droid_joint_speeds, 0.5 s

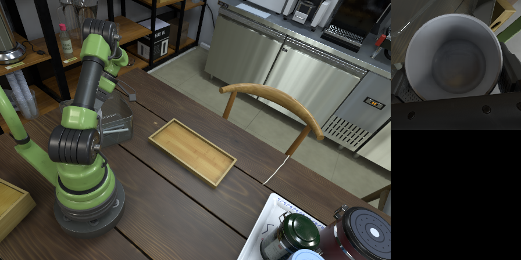R joints -34 55 86 -8 100 -150, 172 203 143, -75 -4 -66, -40 -77 50, 84. Camera -156 -316 681, 64 29 -71, 56 -81 18

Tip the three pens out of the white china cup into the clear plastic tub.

[0.09, 0.01, -0.14, -0.16, 0.47, -0.33, 0.21]
